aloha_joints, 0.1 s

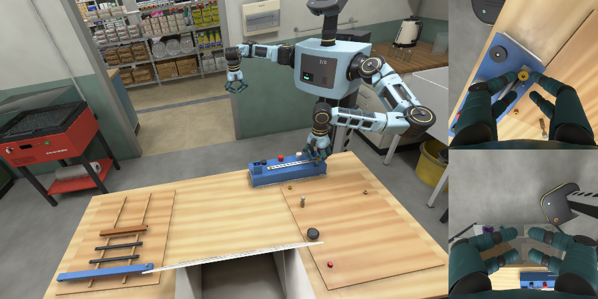R joints 95 87 -81 126 -81 101 70, 362 -340 235, 0 0 -100, -87 50 0, 13, tips 19 -15 109, 19 14 109, -19 15 109, -19 -15 109. L joints 41 59 -49 124 -111 99 150, 387 230 93, 0 0 -100, -10 99 0, 21, tips 19 18 131, 19 -19 131, -19 -18 131, -19 19 131. Torso joints 715. Base. Camera 1083 678 770, -39 -70 -60, -81 57 -14
[0.708, 1.036, -0.856, 2.167, -1.943, 1.728, 2.622, 0.18, 0.019, 0.018, 0.131, 0.019, -0.019, 0.131, -0.019, -0.018, 0.131, -0.019, 0.019, 0.131, 1.655, 1.514, -1.407, 2.191, -1.422, 1.767, 1.216, 0.11, 0.019, -0.015, 0.109, 0.019, 0.014, 0.109, -0.019, 0.015, 0.109, -0.019, -0.015, 0.109, 0.715, 0.000, 0.000, 0.000]

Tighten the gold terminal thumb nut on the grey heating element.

[0.710, 1.033, -0.856, 2.166, -1.942, 1.732, 2.624, 0.17, 0.019, 0.016, 0.131, 0.019, -0.017, 0.131, -0.019, -0.016, 0.131, -0.019, 0.017, 0.131, 1.656, 1.514, -1.407, 2.191, -1.422, 1.767, 1.216, 0.11, 0.019, -0.014, 0.109, 0.019, 0.014, 0.109, -0.019, 0.014, 0.108, -0.019, -0.014, 0.108, 0.715, 0.000, 0.000, 0.000]
